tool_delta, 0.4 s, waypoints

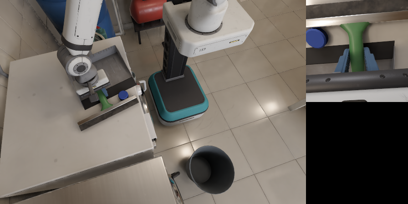R -224 557 283, -1 100 1, -87 0 -49, 29. Camera 1436, -2 91 41, 100 2 0

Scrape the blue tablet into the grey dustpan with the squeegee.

R478499480500500500471
